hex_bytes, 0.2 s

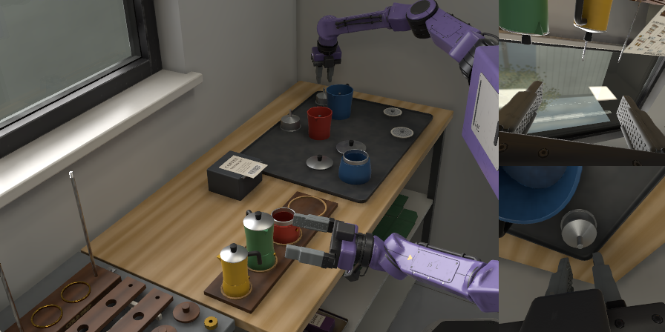R 224 845 1947, -3 96 26, -99 0 -13, 28. L 59 760 956, -97 -14 20, -21 0 -98, 94. Camera 940, -2 52 85, 100 5 0

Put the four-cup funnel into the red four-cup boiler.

800800809800800800B30800800800800800800000
